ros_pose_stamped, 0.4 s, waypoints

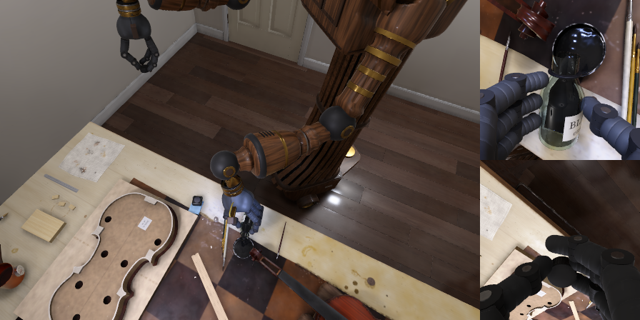R 723 -49 306, 9 19 -98, -99 -3 -10, 15, tips 0 -16 145, 23 -3 142, 0 17 146, -23 16 146. L 541 470 64, -13 44 -89, 86 -39 -32, 34, tips 0 28 145, 23 -19 146, 0 -24 146, -23 -24 146. Camera 633 699 847, -15 -50 -85, -95 30 0
right_pose: {position: {x: 0.7231, y: -0.0491, z: 0.3063}, orientation: {x: -0.717, y: 0.689, z: 0.032, w: 0.101}}
right_gripper: {position: 0.0150}
right_thumb: {thumb_x: 0.0000, thumb_y: -0.0160, thumb_z: 0.1446}
right_index: {index_x: 0.0230, index_y: -0.0030, index_z: 0.1417}
right_middle: {middle_x: 0.0000, middle_y: 0.0167, middle_z: 0.1458}
right_ring: {ring_x: -0.0230, ring_y: 0.0164, ring_z: 0.1459}
left_pose: {position: {x: 0.5409, y: 0.4703, z: 0.0636}, orientation: {x: -0.831, y: -0.503, z: -0.062, w: 0.229}}
left_gripper: {position: 0.0342}
left_thumb: {thumb_x: 0.0000, thumb_y: 0.0277, thumb_z: 0.1446}
left_index: {index_x: 0.0230, index_y: -0.0191, index_z: 0.1457}
left_middle: {middle_x: 0.0000, middle_y: -0.0242, middle_z: 0.1464}
left_ring: {ring_x: -0.0230, ring_y: -0.0245, ring_z: 0.1458}

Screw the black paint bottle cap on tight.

right_pose: {position: {x: 0.7225, y: -0.0508, z: 0.3061}, orientation: {x: -0.717, y: 0.689, z: 0.032, w: 0.101}}
right_gripper: {position: 0.0002}
right_thumb: {thumb_x: 0.0000, thumb_y: -0.0008, thumb_z: 0.1382}
right_index: {index_x: 0.0230, index_y: -0.0026, index_z: 0.1419}
right_middle: {middle_x: 0.0000, middle_y: 0.0066, middle_z: 0.1425}
right_ring: {ring_x: -0.0230, ring_y: -0.0011, ring_z: 0.1383}
left_pose: {position: {x: 0.5428, y: 0.4722, z: 0.0823}, orientation: {x: -0.767, y: -0.505, z: -0.233, w: 0.319}}
left_gripper: {position: 0.0196}
left_thumb: {thumb_x: 0.0000, thumb_y: -0.0026, thumb_z: 0.1322}
left_index: {index_x: 0.0230, index_y: -0.0041, index_z: 0.1403}
left_middle: {middle_x: 0.0000, middle_y: -0.0072, middle_z: 0.1414}
left_ring: {ring_x: -0.0230, ring_y: -0.0102, ring_z: 0.1413}
